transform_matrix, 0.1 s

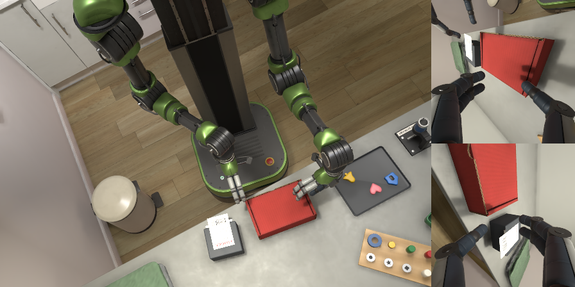R 475 -51 944, 79 -1 -61, 61 0 79, 54, tips 0 -36 146, 12 35 147, -12 35 147. L 553 165 971, 14 -69 -71, -4 71 -70, 62, tips 0 40 145, 12 -39 146, -12 -39 147. Base. Camera 905 1 2394, -41 -5 -91, 28 94 -17
right matrix: 0.007 0.610 0.792 0.475 1.000 0.001 -0.010 -0.051 -0.007 0.792 -0.610 0.944; gripper: 0.054; thumb: 0.000 -0.036 0.146; index: 0.012 0.035 0.147; middle: -0.012 0.035 0.147
left matrix: -0.990 -0.037 0.139 0.553 -0.124 0.713 -0.690 0.165 -0.073 -0.700 -0.710 0.971; gripper: 0.062; thumb: 0.000 0.040 0.145; index: 0.012 -0.039 0.146; middle: -0.012 -0.039 0.147
base: 0.000 0.000 0.000

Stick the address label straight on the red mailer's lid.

right matrix: 0.044 0.573 0.819 0.481 0.999 -0.017 -0.041 -0.115 -0.010 0.820 -0.573 0.949
left matrix: -0.984 -0.127 0.126 0.548 -0.179 0.701 -0.690 0.175 -0.001 -0.702 -0.712 0.974; thumb: 0.000 0.040 0.146; index: 0.012 -0.039 0.147
